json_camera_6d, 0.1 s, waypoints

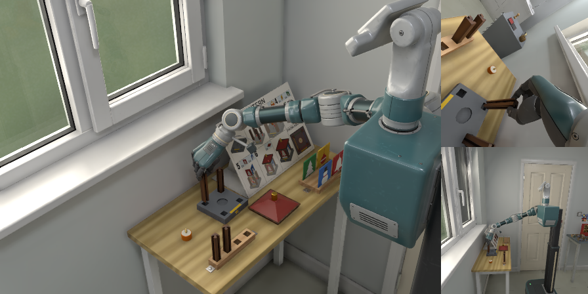R -57 94 1697, -21 64 74, -70 43 -57, 6, tips 16 33 124, 16 62 125, 7 45 62, -10 43 56, -22 42 51. Base. Camera 1192, -5 -82 -57
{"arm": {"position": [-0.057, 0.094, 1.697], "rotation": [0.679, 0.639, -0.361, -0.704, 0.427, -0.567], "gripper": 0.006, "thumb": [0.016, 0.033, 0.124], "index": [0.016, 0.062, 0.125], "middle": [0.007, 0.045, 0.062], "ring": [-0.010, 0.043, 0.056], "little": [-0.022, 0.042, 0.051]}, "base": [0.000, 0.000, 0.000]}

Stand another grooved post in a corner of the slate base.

{"arm": {"position": [-0.061, 0.100, 1.709], "rotation": [0.726, 0.612, -0.312, -0.648, 0.458, -0.609], "gripper": 0.000, "thumb": [0.016, 0.041, 0.122], "index": [0.017, 0.052, 0.122], "middle": [0.007, 0.045, 0.062], "ring": [-0.010, 0.043, 0.056], "little": [-0.021, 0.041, 0.052]}, "base": [0.000, -0.001, 0.000]}
